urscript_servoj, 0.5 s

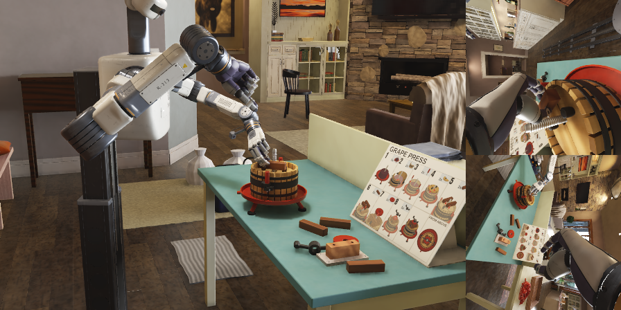R joints -22 77 59 111 120 -81 -83, 428 -420 527, 67 1 -74, 2 100 3, 16, tips 15 25 124, 16 69 125, 7 44 74, -10 40 66, -22 39 59. L joints 37 72 -60 111 110 -36 -107, 482 237 199, 59 -18 -79, 28 96 -1, 22, tips 15 -28 124, 23 -65 125, 6 -66 125, -10 -43 56, -22 -42 51. Torso joints 818. Base. Camera 432 -1639 714, -4 97 -25, 100 4 0
servoj([-0.3813, 1.3462, 1.0311, 1.9317, 2.0957, -1.4076, -1.4489]) # right
rq_move(212) # right
set_thumb([0.015, 0.025, 0.124]) # right
set_index([0.016, 0.069, 0.125]) # right
set_middle([0.007, 0.044, 0.074]) # right
set_ring([-0.010, 0.040, 0.066]) # right
set_little([-0.022, 0.039, 0.059]) # right
servoj([0.6409, 1.2533, -1.0439, 1.9364, 1.9135, -0.6205, -1.8704]) # left
rq_move(195) # left
set_thumb([0.015, -0.028, 0.124]) # left
set_index([0.023, -0.065, 0.125]) # left
set_middle([0.006, -0.066, 0.125]) # left
set_ring([-0.010, -0.043, 0.056]) # left
set_little([-0.022, -0.042, 0.051]) # left
set_torso([0.818])
set_base([0.000, 0.000, 0.0000])

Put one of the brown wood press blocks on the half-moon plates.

set_index([0.015, 0.069, 0.125]) # right
set_middle([0.006, 0.043, 0.074]) # right
set_ring([-0.010, 0.041, 0.066]) # right
set_little([-0.021, 0.039, 0.059]) # right
servoj([0.5848, 1.2335, -1.0394, 1.8963, 1.9450, -0.5756, -1.9518]) # left
rq_move(234) # left
set_thumb([0.016, -0.051, 0.117]) # left
set_index([0.022, -0.054, 0.121]) # left
set_middle([0.006, -0.054, 0.120]) # left
set_little([-0.021, -0.041, 0.052]) # left
set_base([0.000, 0.000, 0.0002])
